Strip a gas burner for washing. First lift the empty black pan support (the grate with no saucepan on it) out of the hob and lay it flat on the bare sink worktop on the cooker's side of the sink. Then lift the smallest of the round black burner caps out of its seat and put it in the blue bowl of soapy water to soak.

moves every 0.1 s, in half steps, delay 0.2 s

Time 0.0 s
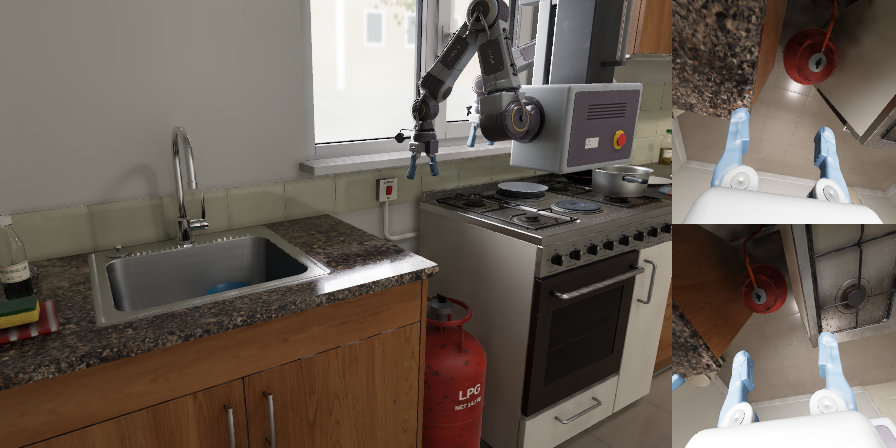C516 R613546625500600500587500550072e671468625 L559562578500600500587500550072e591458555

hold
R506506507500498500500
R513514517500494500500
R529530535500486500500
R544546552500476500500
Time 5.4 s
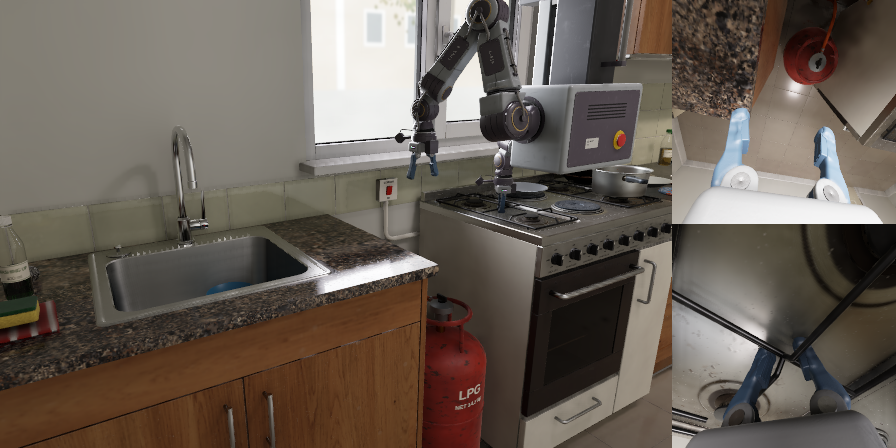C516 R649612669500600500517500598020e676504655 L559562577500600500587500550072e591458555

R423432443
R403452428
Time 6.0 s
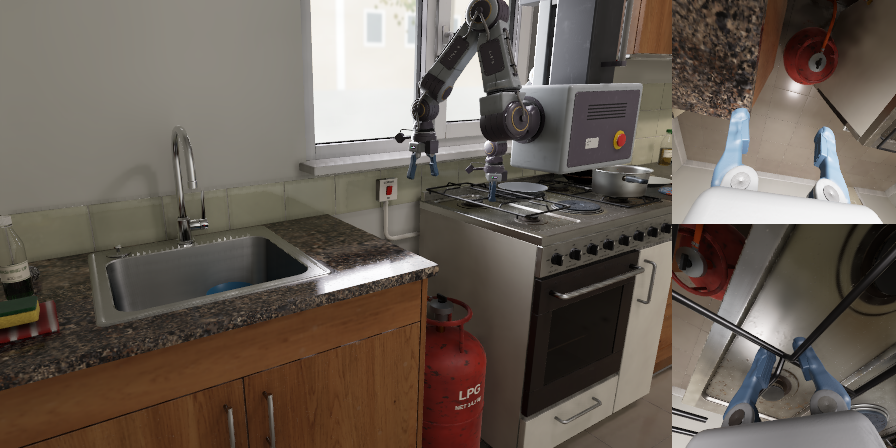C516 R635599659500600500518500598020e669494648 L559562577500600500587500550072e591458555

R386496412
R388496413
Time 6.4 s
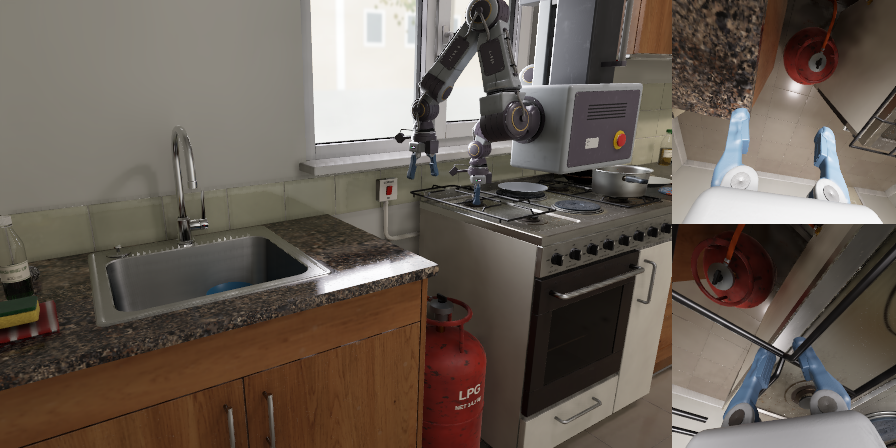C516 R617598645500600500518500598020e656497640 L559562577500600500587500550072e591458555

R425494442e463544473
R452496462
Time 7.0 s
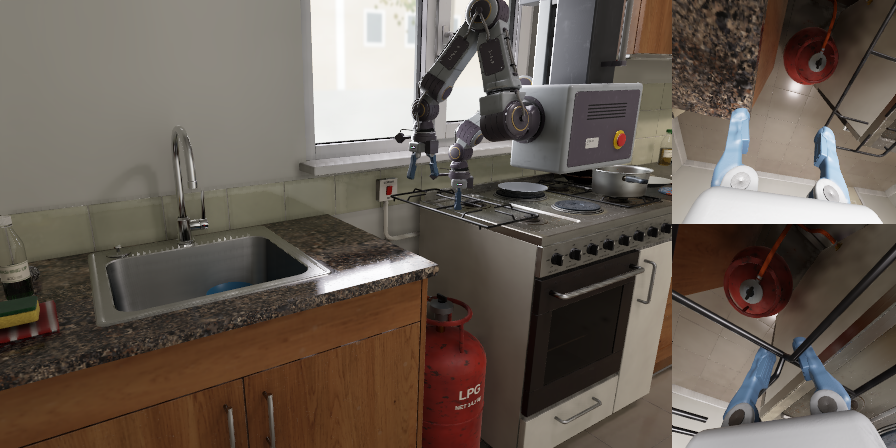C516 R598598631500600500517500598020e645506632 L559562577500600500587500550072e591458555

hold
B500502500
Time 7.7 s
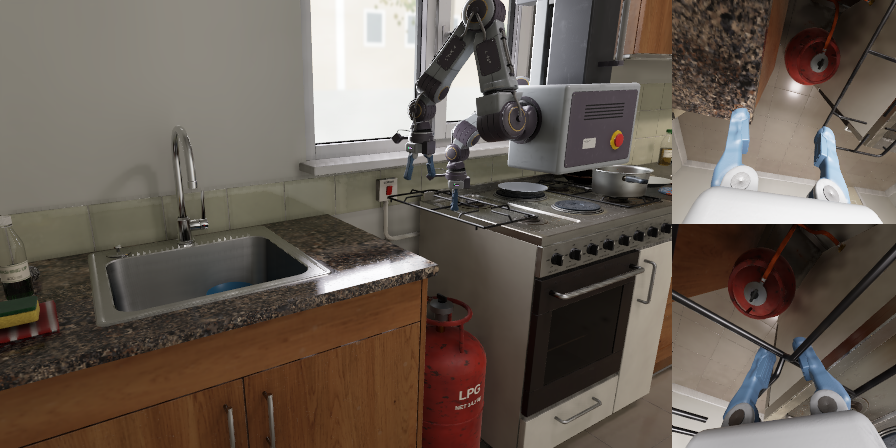C516 R594599628500600500518500598020e642506630 L556562575500600500587500550072e588458554

B503553500
B503559500
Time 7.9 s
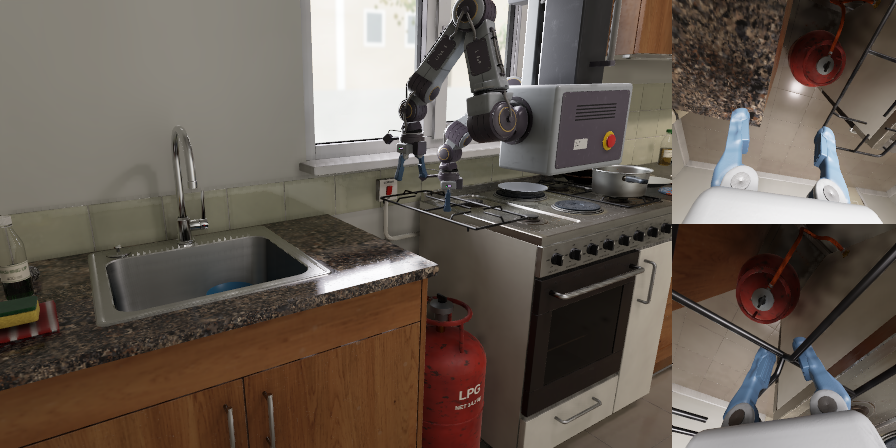C516 R587598625500600500518500598020e636506627 L548562572500600500587500550072e582458551

B503564500
B503569500
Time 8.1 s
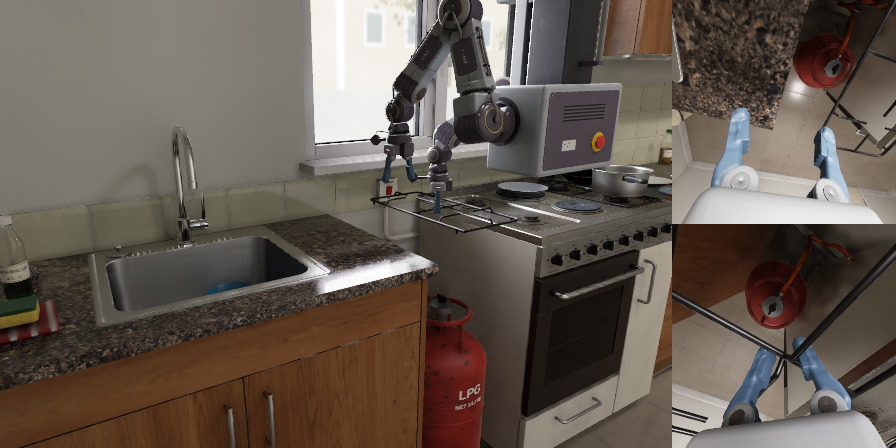C516 R577598619500600500518500598020e626506622 L538562567500600500587500550072e572458546

B504572501
B504573501
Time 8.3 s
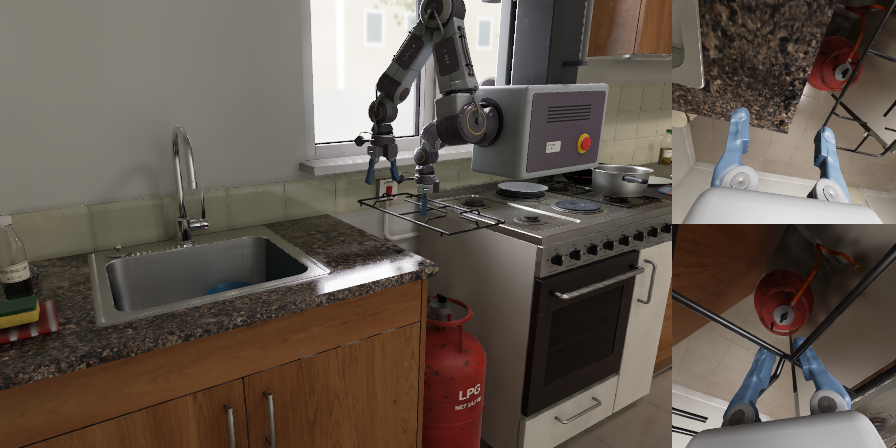C516 R565598613500600500518500598020e615506616 L526562560500600500587500550072e561458540

B504573500
B504571500
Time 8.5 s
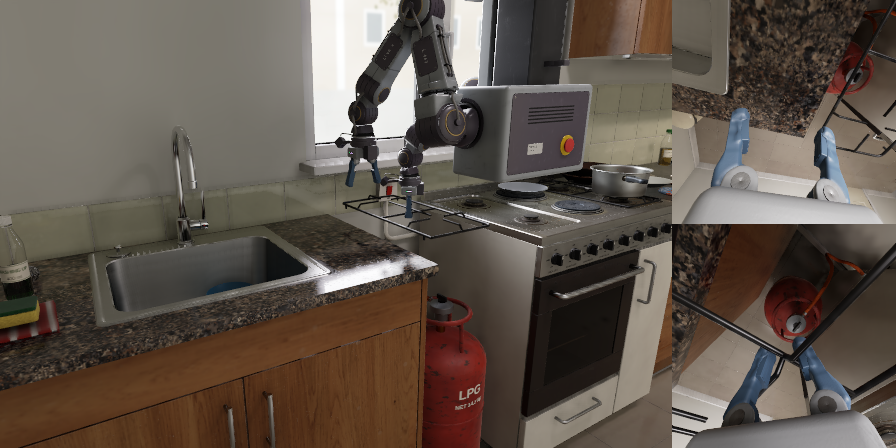C516 R551598606500600500517500598020e601506609 L512562553500600500587500550072e548458533

B504569500
B503565500
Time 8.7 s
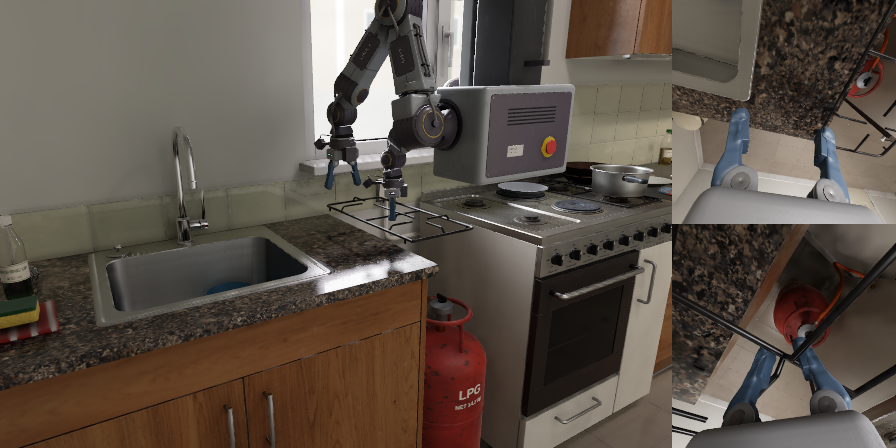C516 R537598599500600500517500598020e588506602 L499562546500600500587500550072e534458526

B503560500
B503554500
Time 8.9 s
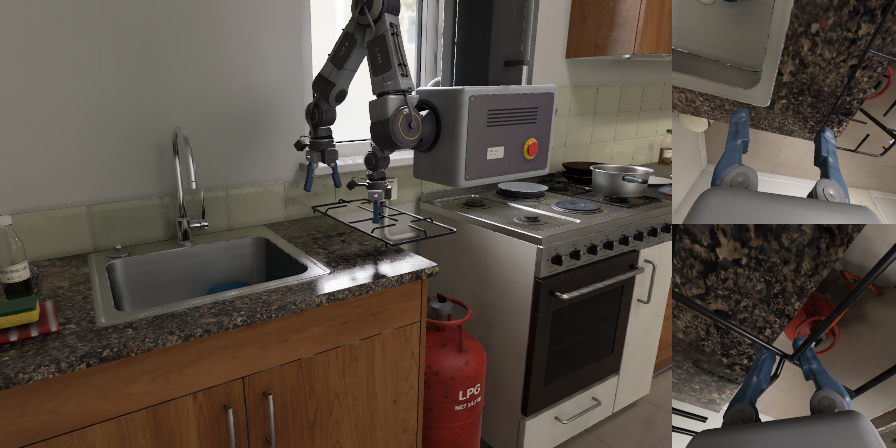C516 R525598593500600500517500598020e575506596 L486562540500600500587500550072e521458520

B502547500
B502539500
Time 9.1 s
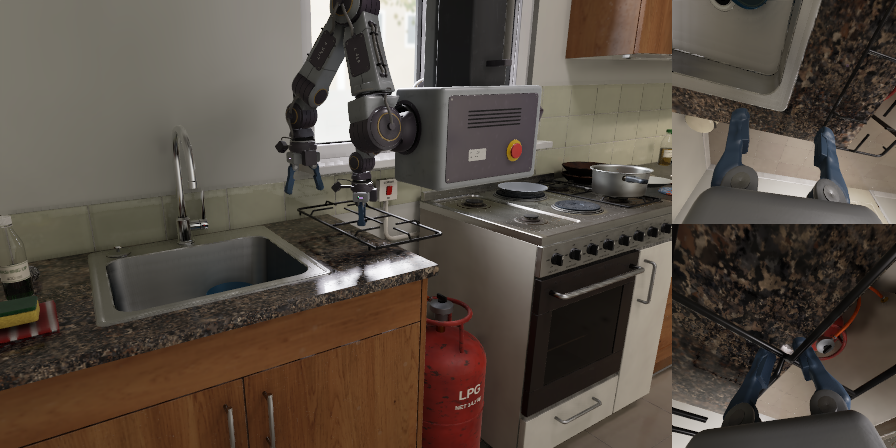C516 R514598587500600500517500598020e563506590 L475562534500600500587500550072e510458514

B501529500
B501520500
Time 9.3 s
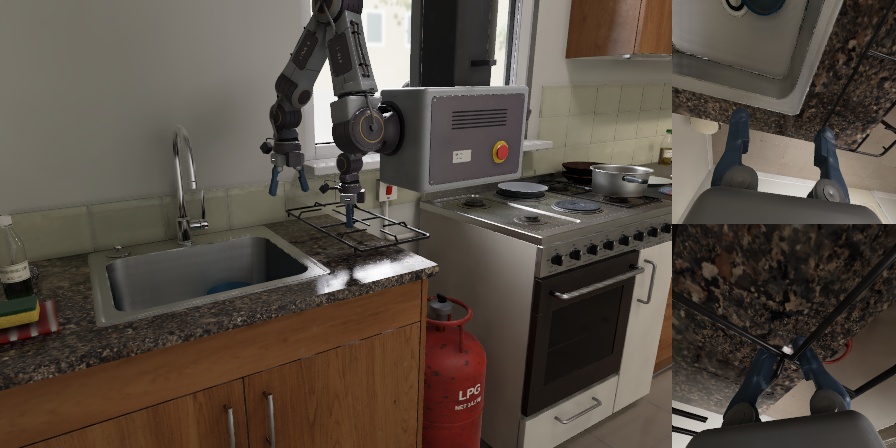C516 R505598583500600500517500598020e554506585 L466561530500600500587500550072e501458509

B501510500
hold
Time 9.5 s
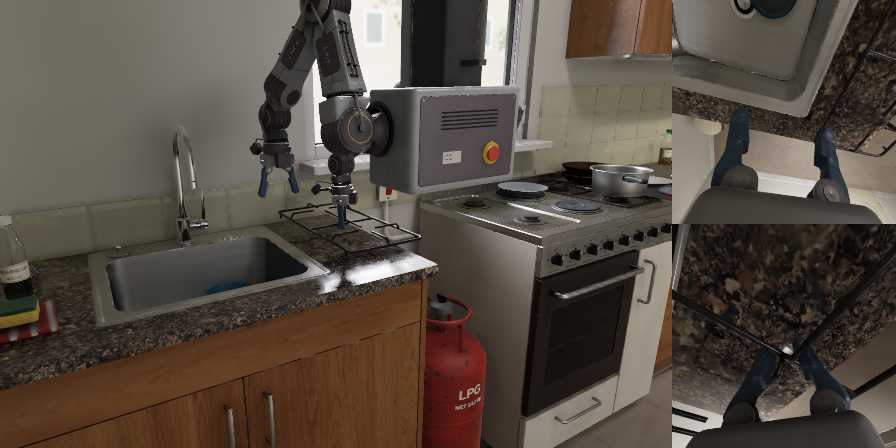C516 R500598580500600500517500598020e548506582 L461561527500600500587500550072e495458506

hold
hold
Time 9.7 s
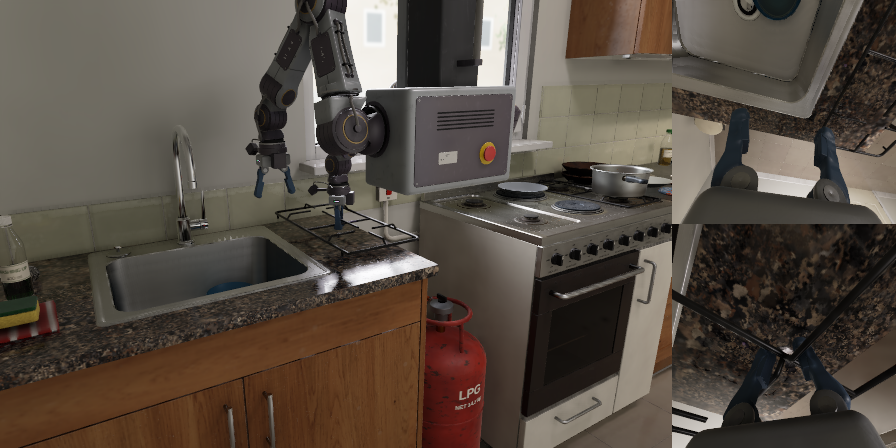C516 R499598579500600500517500598020e546506581 L460562527500600500587500550072e492458505

hold
hold
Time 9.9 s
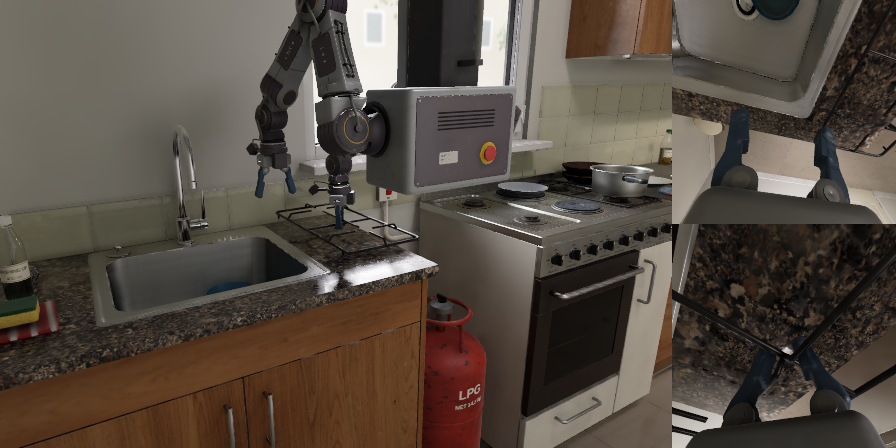C516 R499598580500600500517500598020e546506581 L461562527500600500587500550072e492458505

hold
R500508500
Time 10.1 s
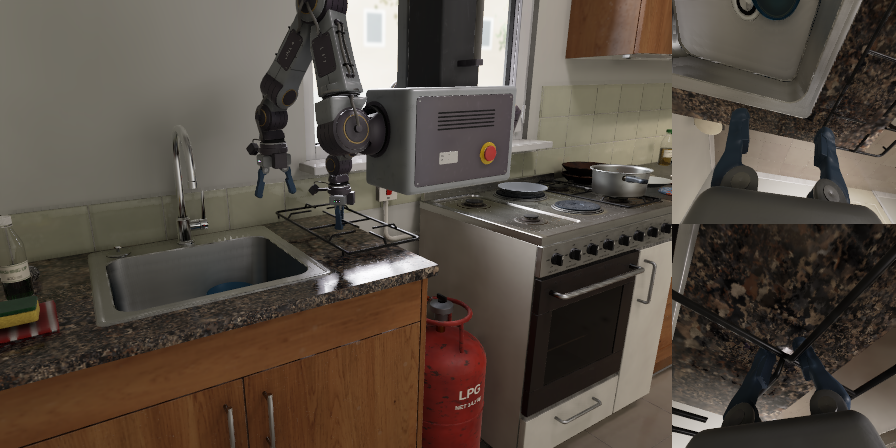C516 R499598580500600500517500598020e546506581 L460562527500600500587500550072e492458505

R500524500
R500542500e493546504
R501552502
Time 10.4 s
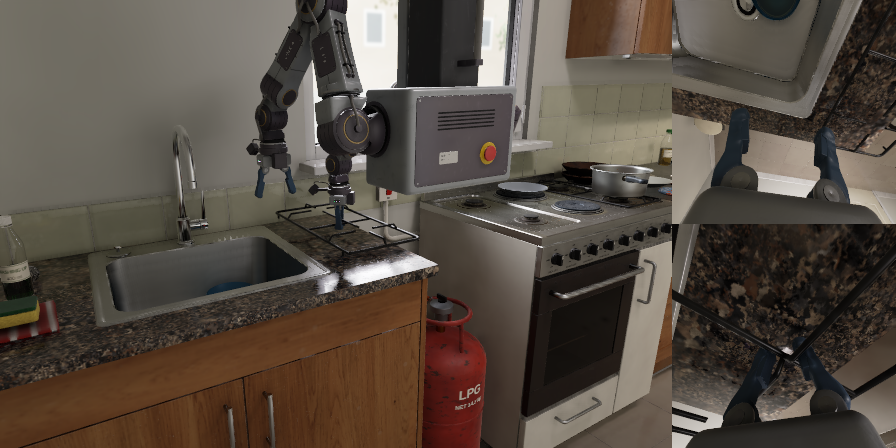C516 R499599580500600500517500598020e546506581 L460562527500600500587500550072e492458505

R500546500
R501534502
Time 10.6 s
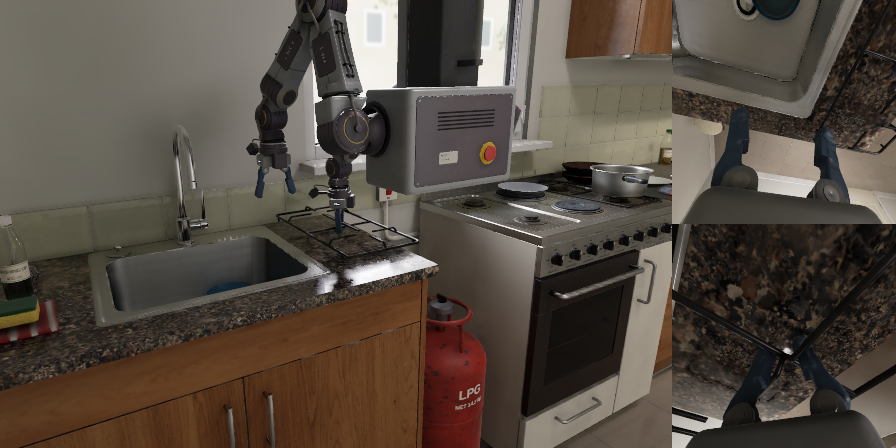C516 R499602580500600500517500598020e545509581 L460562527500600500587500550072e492458505

R500520500e499522502
R498510501e501518504
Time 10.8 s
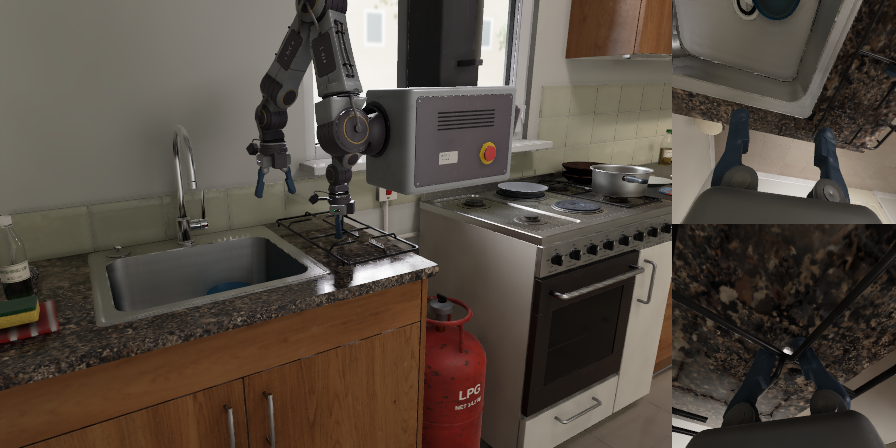C516 R499607580500600500517500599020e545513581 L460562527500600500587500550072e492458505

hold
hold
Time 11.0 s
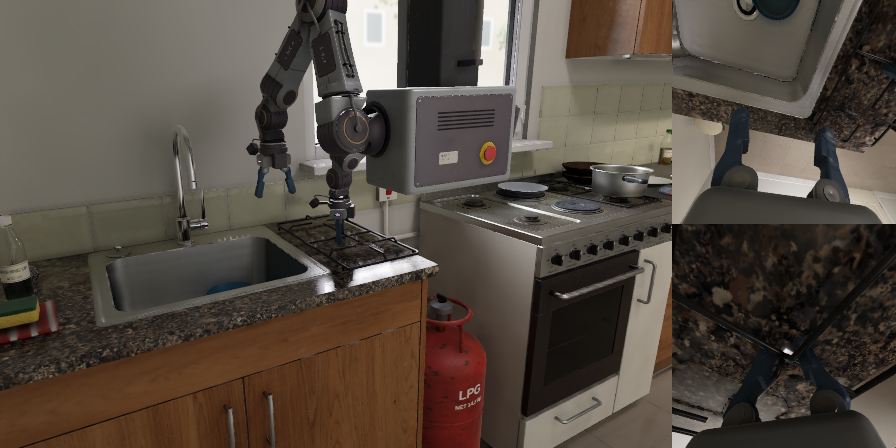C516 R499609580500600500517500598020e545515581 L460562527500600500587500550072e492457505

hold
hold
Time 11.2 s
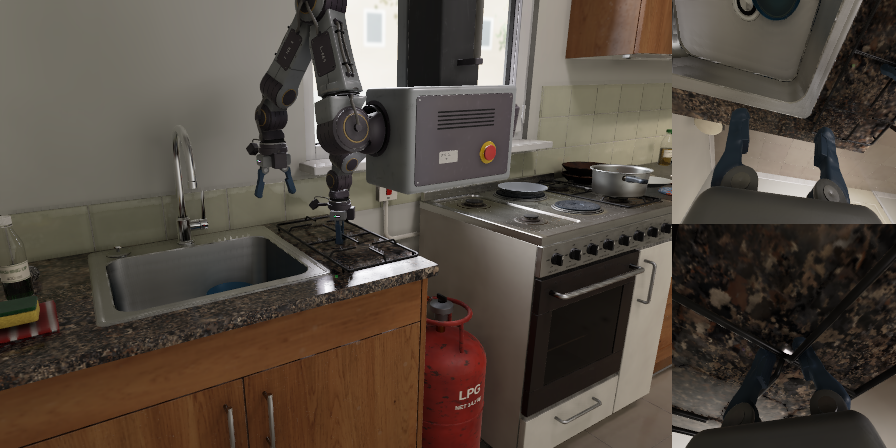C516 R499610580500600500517500598020e545517582 L460562527500600500587500550072e492457505

R500502500500500500516
hold
hold
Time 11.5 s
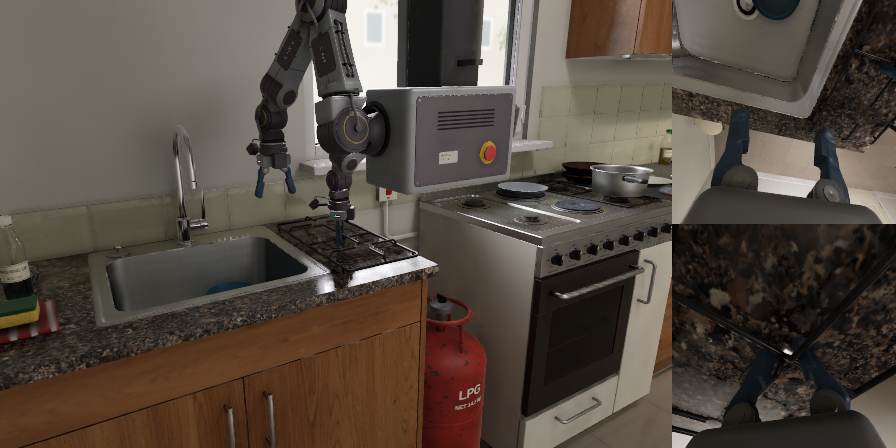C516 R499610580500600500517500598020e545517582 L460562527500600500587500550072e492457505

hold
hold
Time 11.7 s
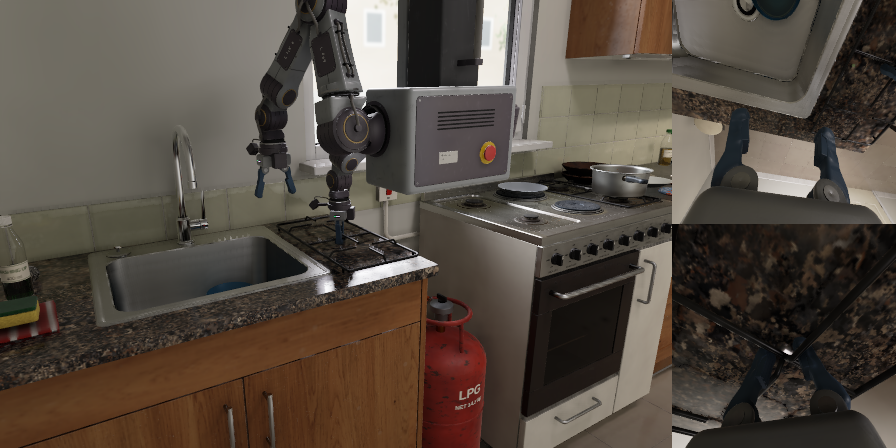C516 R499610580500600500517500598023e545517582 L460562527500600500587500550072e492457505

hold
R502498499499500498527
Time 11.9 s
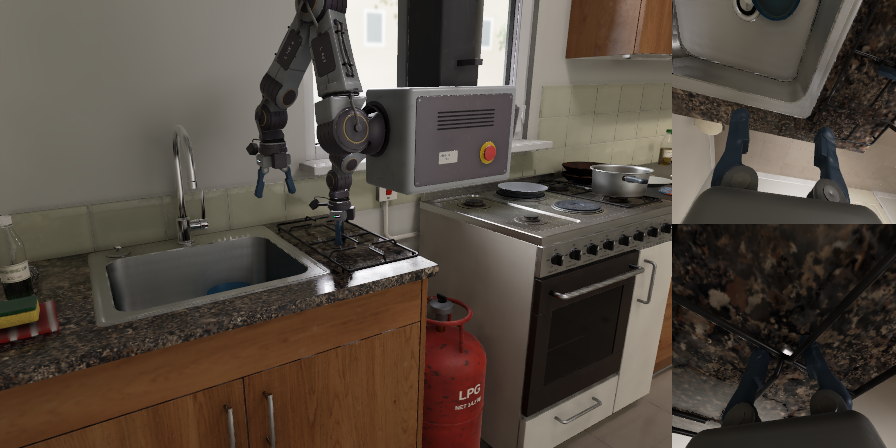C516 R499610580500600500517500598036e545517582 L460562527500600500587500550072e492457505

R502484499
R503464503
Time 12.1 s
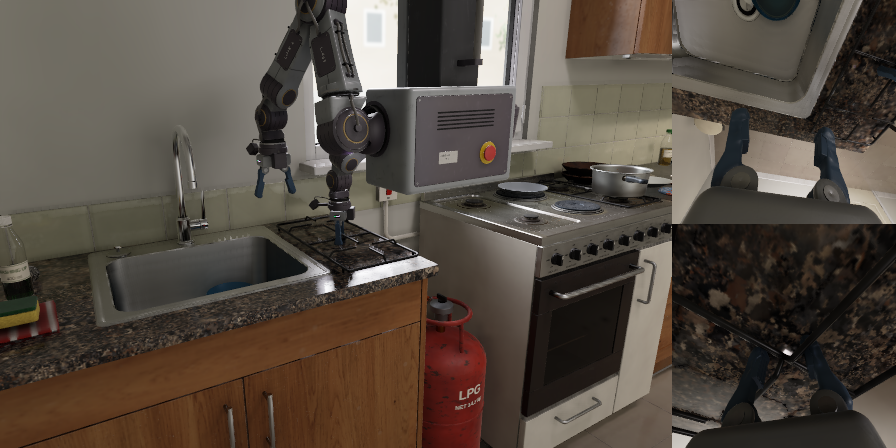C516 R499610580500600500517500598036e545517582 L460562527500600500587500550072e492457505

R514438506
R533420514
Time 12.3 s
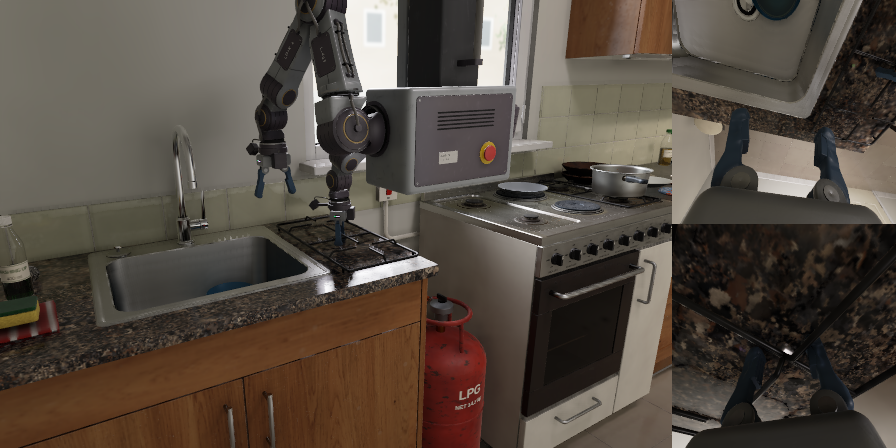C516 R499610580500600500517500598048e545517582 L460562527500600500587500550072e492457505

R570426526
R600442538
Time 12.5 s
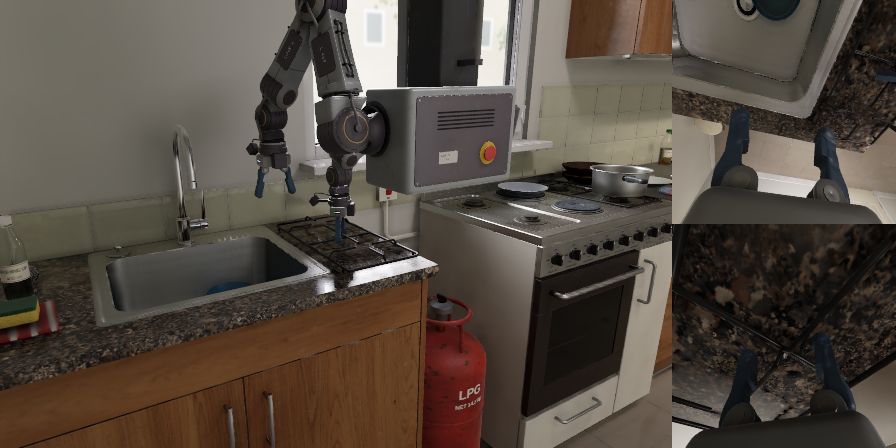C516 R500606580500600500517500599063e546514583 L460562527500600500587500550072e492457505

R623464544
R635480549e608458573
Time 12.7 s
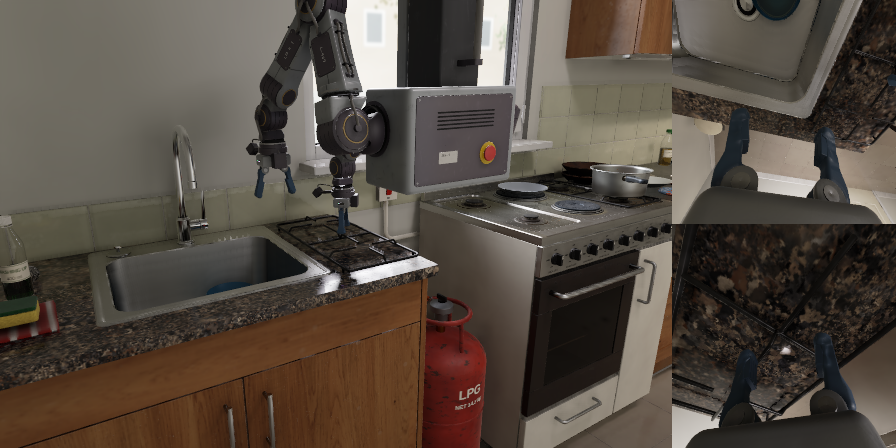C516 R503599582500600500517500598063e549507586 L460562527500600500587500550072e492457505

R638490548e613468568
R641496549e617476560
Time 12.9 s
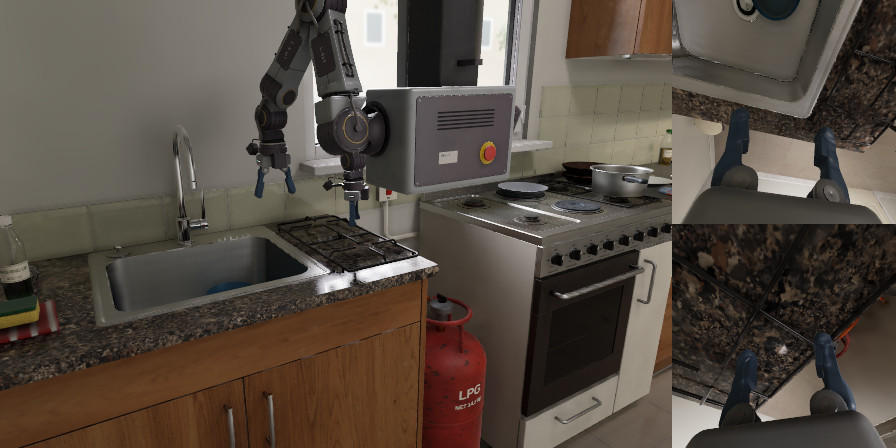C516 R512596585500600500517500598063e557502592 L460562527500600500587500550072e492457505

R641498549
R641498551
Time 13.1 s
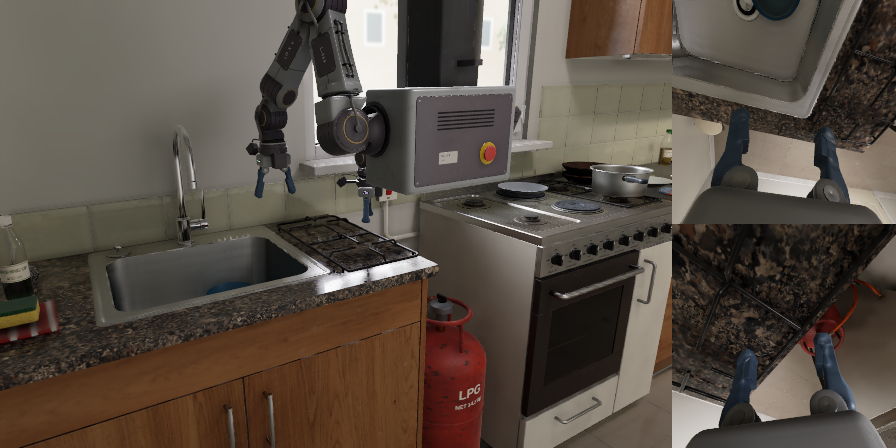C516 R523594589500600500517500598063e565499597 L460562527500600500587500550072e492458505

R641498551
R641500551
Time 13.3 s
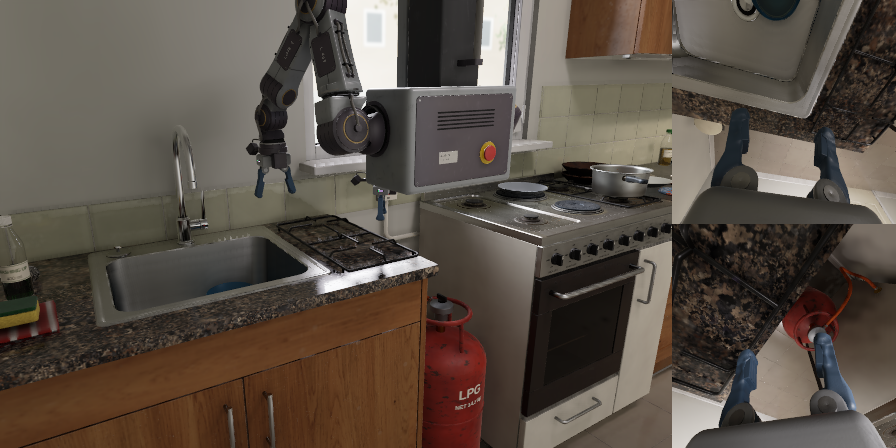C516 R534594593500600500517500598063e574498602 L460562527500600500587500550072e492457505

R641500549
R643500549e640498502
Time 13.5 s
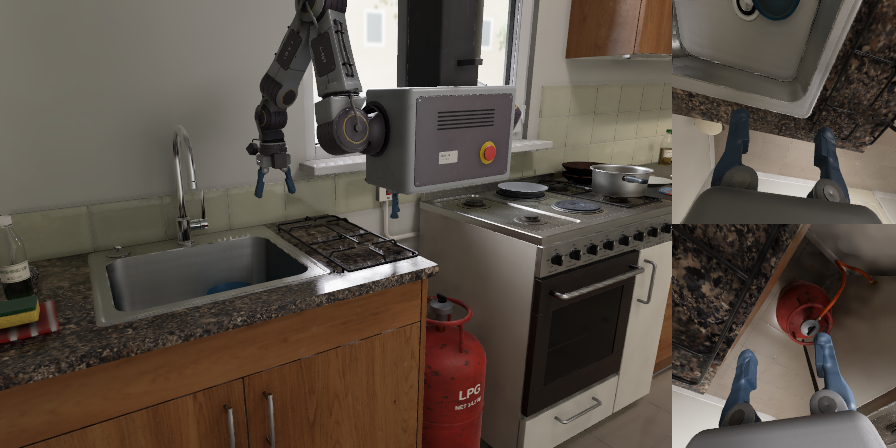C516 R545594597500600500517500598063e584496604 L460562527500600500587500550072e492457505

R641500549
R641500549
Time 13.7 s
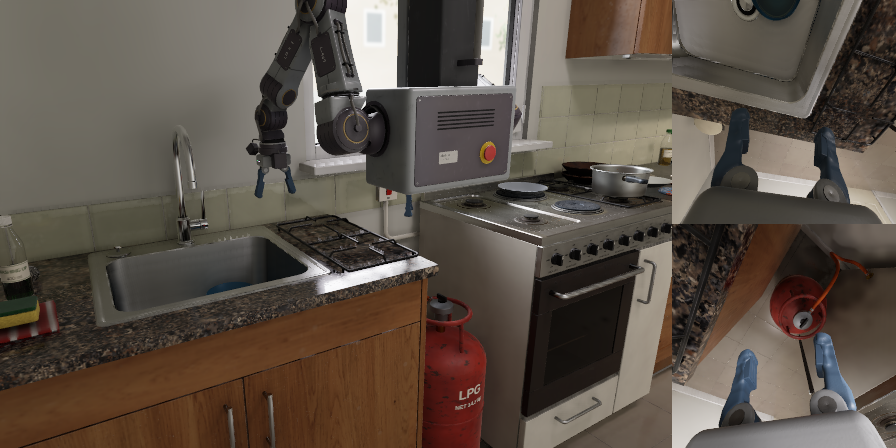C516 R556594601500600500517500599063e594495606 L460562527500600500587500550072e492457505

R641500549
R641500549
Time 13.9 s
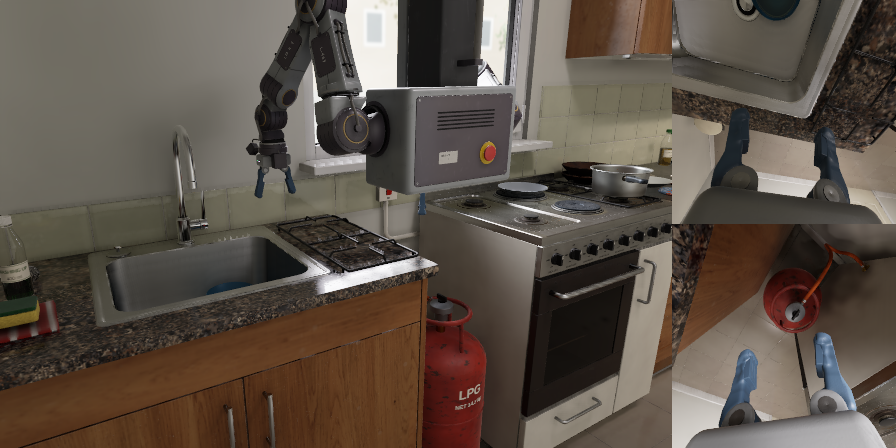C516 R564594604500600500517500598063e606495605 L460562527500600500587500550072e492458505

R640500547e628522451
R640500547e618528446
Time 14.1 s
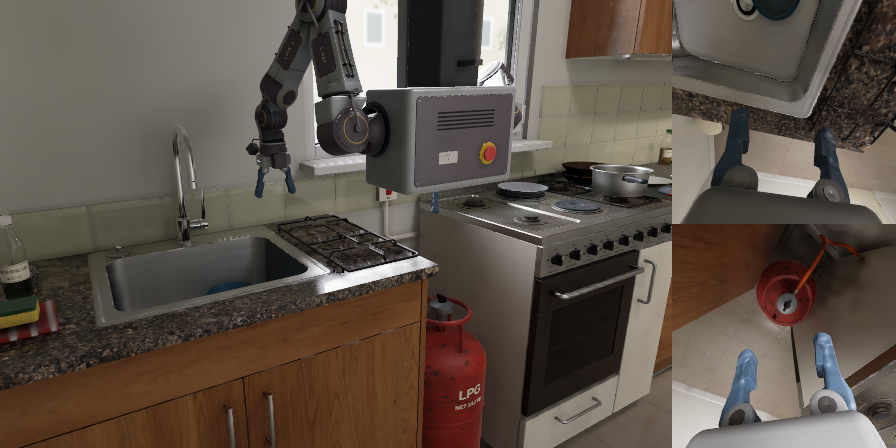C516 R578594609500600500517500598063e617495603 L460562527500600500587500550072e492458505

R638500548e606534443
R639500550
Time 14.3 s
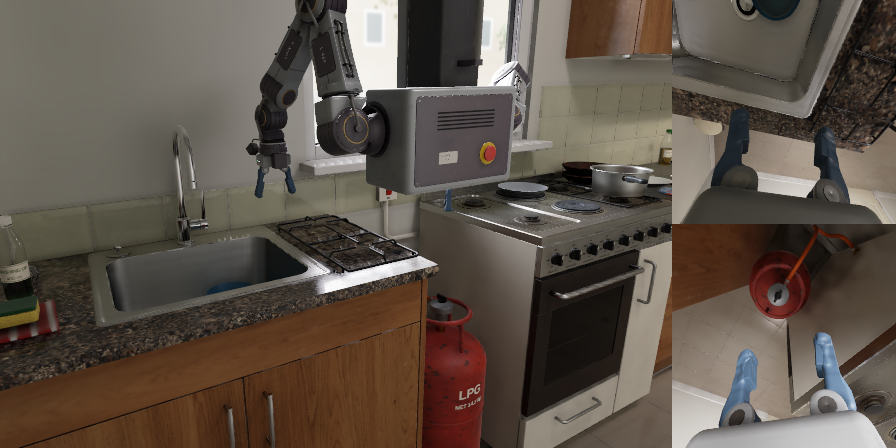C516 R589593613500600500517500598063e627496600 L460562527500600500587500550072e492458505

R638500548
R638502548e540498459
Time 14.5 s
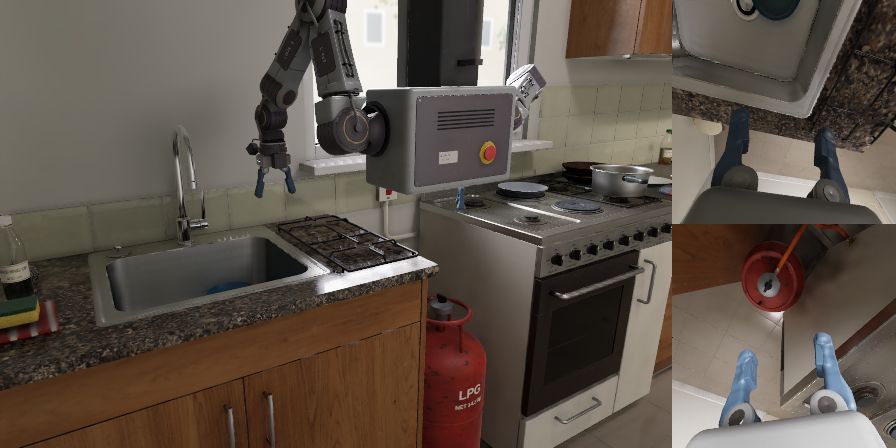C516 R600593617500600500517500598063e636499595 L460562527500600500587500550072e492457505

R640502547e510472476
R643500551e487456491
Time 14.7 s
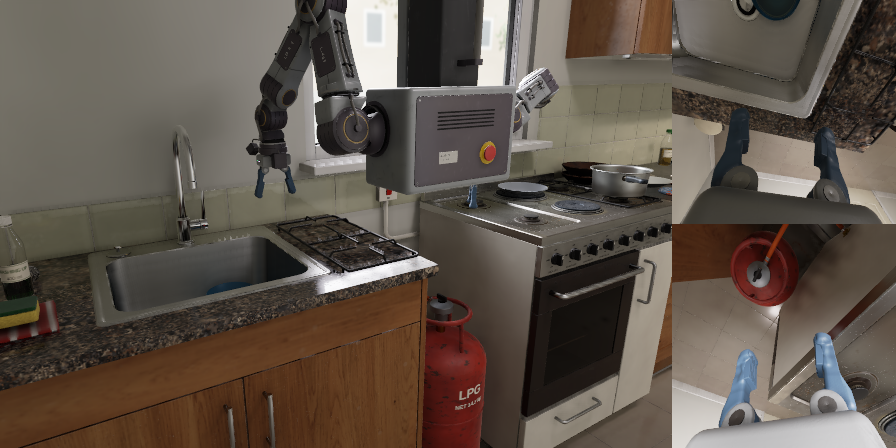C516 R611593621500600500517500599063e643501591 L460562527500600500587500550072e492457505

R646496554e473458506
R646494554e469472515
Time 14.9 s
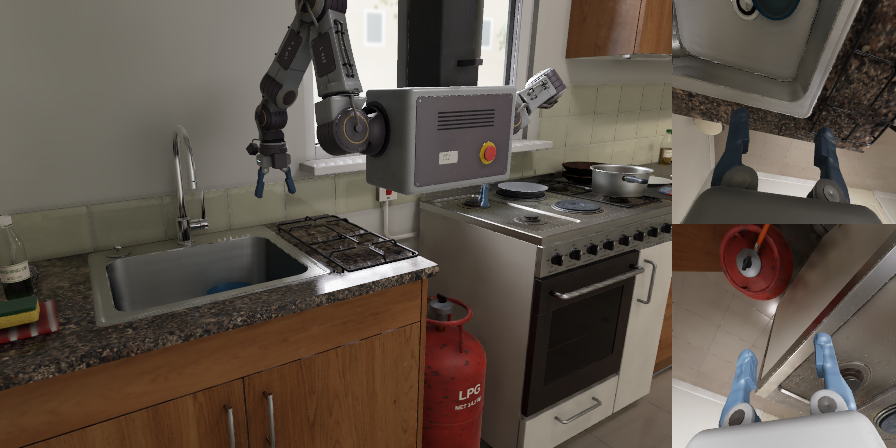C516 R621594624499600499517501599063e645501588 L460562527500600500587500550072e492458505

R644494555e477498521
R640496554
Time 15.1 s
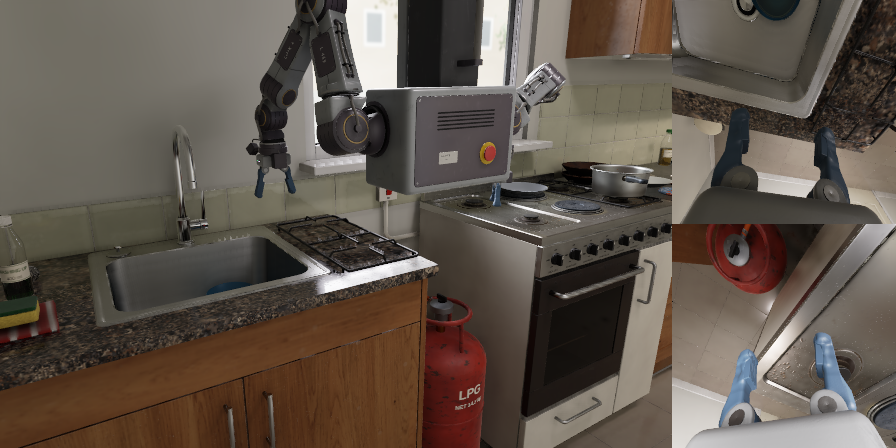C516 R632594628499600499517501598063e643497588 L460562527500600500587500550072e492458505

R628502549
R611506541
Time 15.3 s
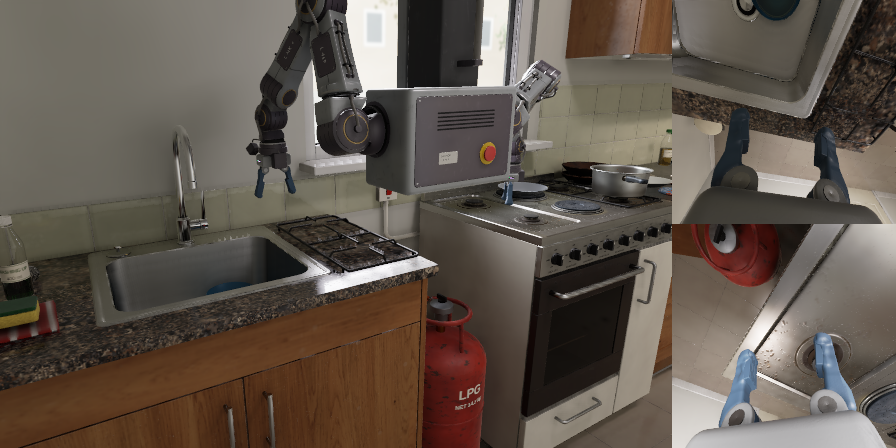C516 R643594632499600499518501598063e641496590 L460562527500600500587500550072e492458505

R584510532
R558512523
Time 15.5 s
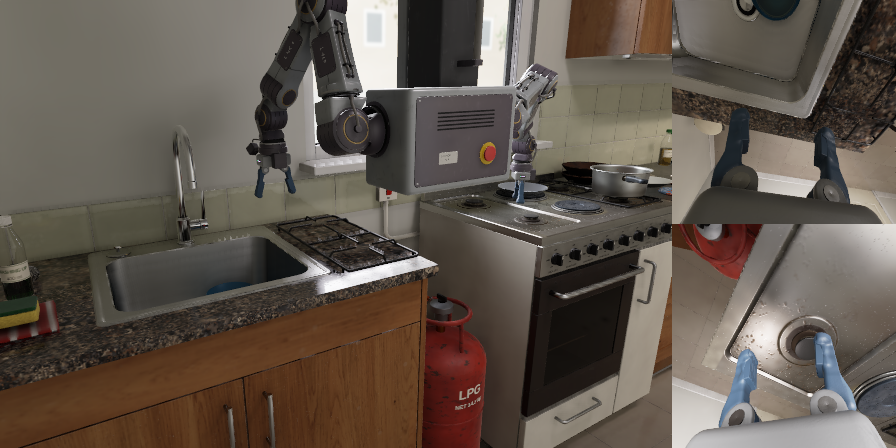C516 R654594636499600499517501598063e641499591 L460562527500600500587500550072e492458505

R535510515
R519508507
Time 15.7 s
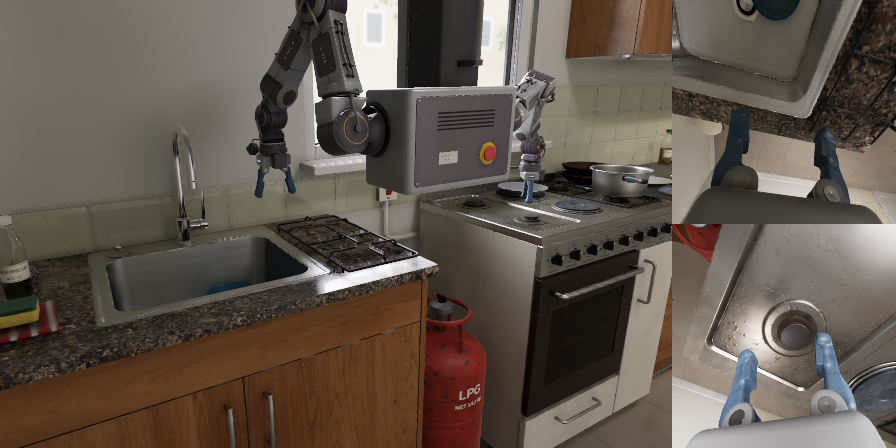C516 R661595639500600499517501598063e640503593 L460562527500600500587500550072e492458505

hold
R503502503
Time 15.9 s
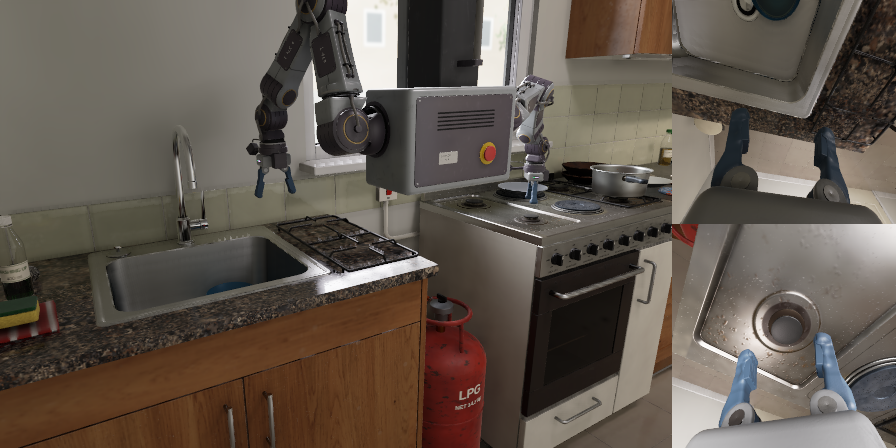C516 R665596640500600499517501598063e640506594 L460562527500600500587500550072e492458505

hold
hold
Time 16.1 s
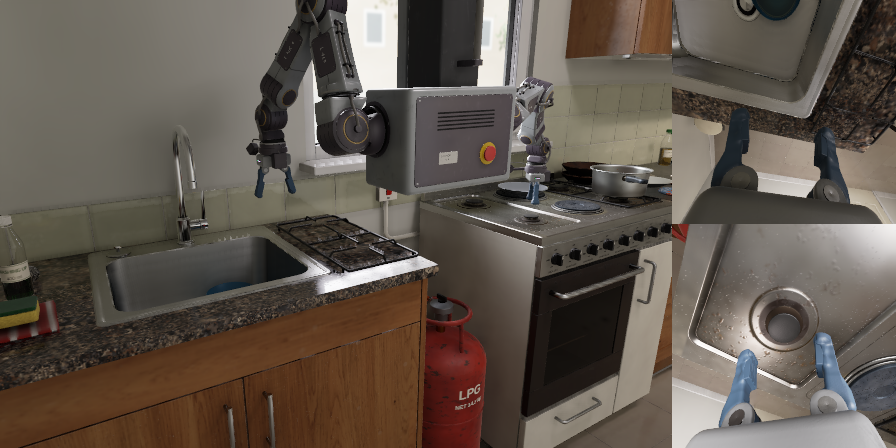C516 R666596640500600500517500598063e640506594 L460562527500600500587500550072e492458505

hold
R500516500
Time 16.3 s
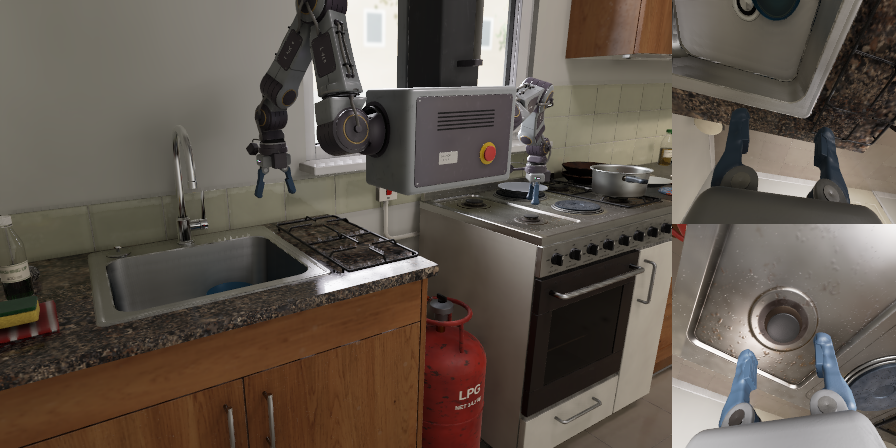C516 R666596640500600500517500598063e640506595 L460562527500600500587500550072e492458505

R499534498
R499556498
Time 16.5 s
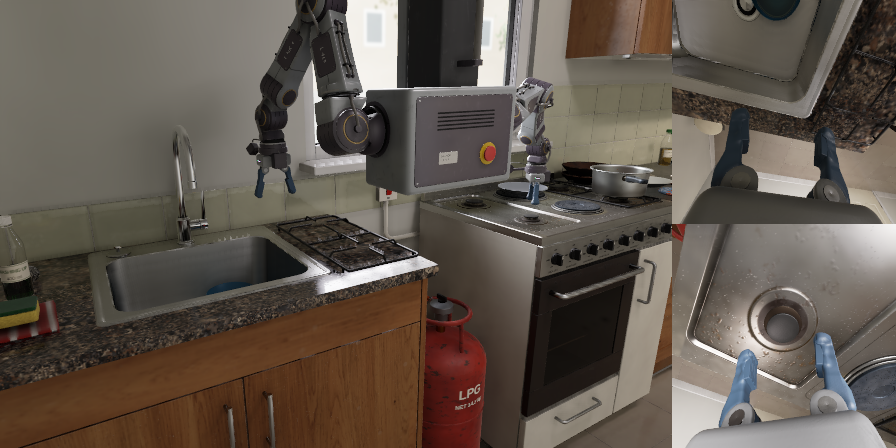C516 R666596640500600500517500598063e640507595 L460562527500600500587500550072e492458505

R499568498
R501564498
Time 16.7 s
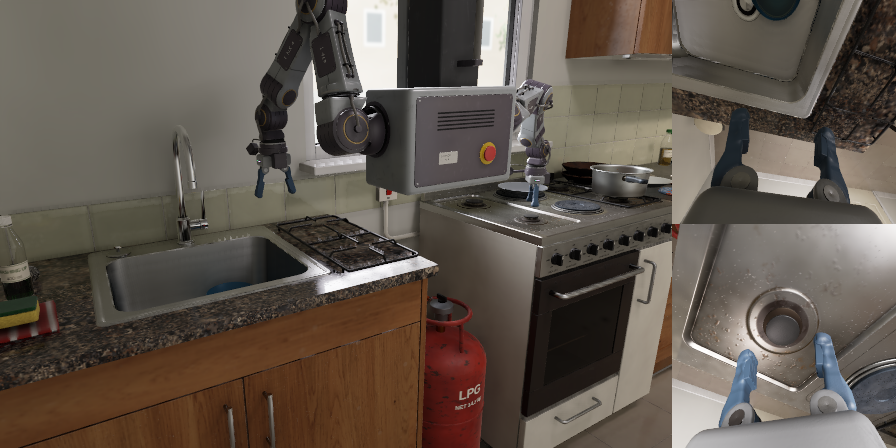C516 R666599640500600500517500598063e640508595 L460562527500600500587500550072e492458505

R502550499
R500532500
